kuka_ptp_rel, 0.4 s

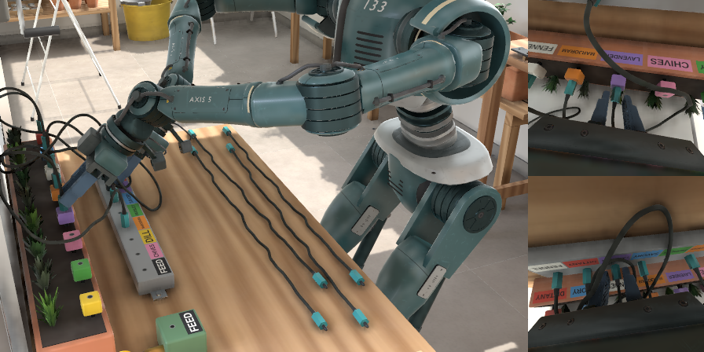R joints 88 31 -113 97 35 -50 84, 593 -97 53, 70 13 -70, -20 98 -1, 24. L joints 90 22 -101 72 55 -49 58, 695 88 132, 70 -12 -70, 17 99 0, 24. Torso joints 362. Base. Camera 767 1131 688, -33 -82 -46, -93 37 0

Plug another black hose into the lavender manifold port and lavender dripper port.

R: PTP_REL {A1 5.71, A2 7.15, A3 0.30, A4 16.38, A5 1.01, A6 -8.24, A7 2.59}
L: PTP_REL {A1 7.29, A2 8.05, A3 0.16, A4 17.48, A5 0.97, A6 -8.04, A7 5.77}
SET_torso({t1 -3.4})
